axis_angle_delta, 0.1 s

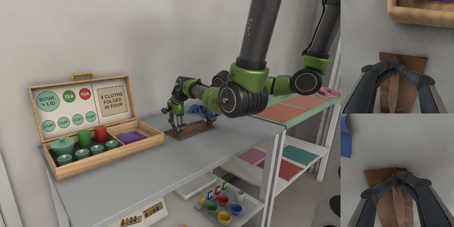R 528 -112 884, -3 0 -100, -100 3 3, 0, tips 0 -7 146, 12 5 147, -12 5 146. L 535 112 884, -2 0 -100, 100 0 -2, 0, tips 0 3 142, 12 -4 145, -12 -5 145. Base. Camera -192 709 1290, 75 -58 -32, -61 -79 -1

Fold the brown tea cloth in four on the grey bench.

right position: 0.4 0.0 -0.9; rotation: 0.09 -0.99 -0.07 0.1; thumb: 0.0 2.4 -1.4; index: 0.0 -1.8 -1.0; middle: 0.0 -1.8 -0.9
left position: 0.4 0.0 -0.9; rotation: -0.25 -0.92 0.31 0.1; thumb: 0.0 -1.4 -0.7; index: 0.0 1.3 -0.6; middle: 0.0 1.3 -0.7
base: 0.0 0.0 0.0
